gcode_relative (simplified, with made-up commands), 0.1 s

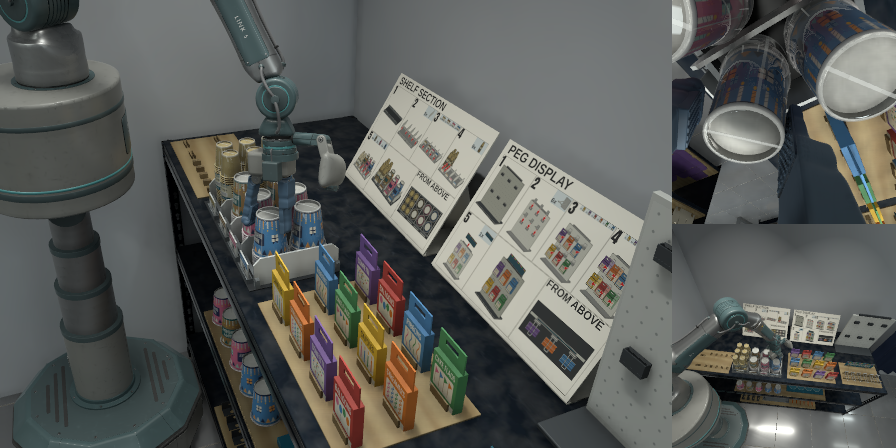R 401 -492 110, -6 -23 -97, 72 -68 12, 64. Base. Camera 80 -1509 746, 34 79 -51, 92 -38 2

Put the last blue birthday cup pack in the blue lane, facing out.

G91 G1 X0.3 Y-0.1 Z4.1 A0.0 B0.0 C0.0 S71.9
